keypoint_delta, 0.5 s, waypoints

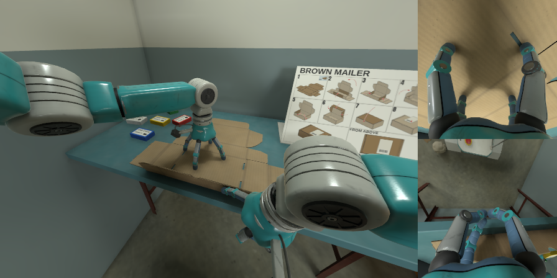R 84 320 133, -14 97 20, -53 -24 82, 86, tips 0 -10 123, 10 0 123, 0 90 113, -10 0 123. L -19 325 385, 0 100 0, -94 0 34, 126, tips 0 74 123, 73 0 122, 0 -73 123, -74 0 123. Base. Head 21 35. Camera 1117, 0 57 82, 100 0 0

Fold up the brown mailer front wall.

R523486568536490471496521464i501500500m500509492r500500500 L497508499509500497494499500t500497501i497500502m500500500r502500501 B500500500 E500500
